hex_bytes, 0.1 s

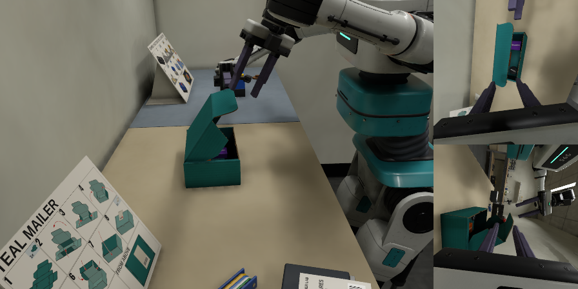R 20 365 1194, 3 0 -100, 0 -100 0, 40. L 58 293 980, -44 90 -1, 86 42 30, 58. Base. Camera 1358, -2 42 91, 100 5 0

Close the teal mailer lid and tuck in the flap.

70878C7DF9168AD78C8038F979B8278268048A28BE800800800
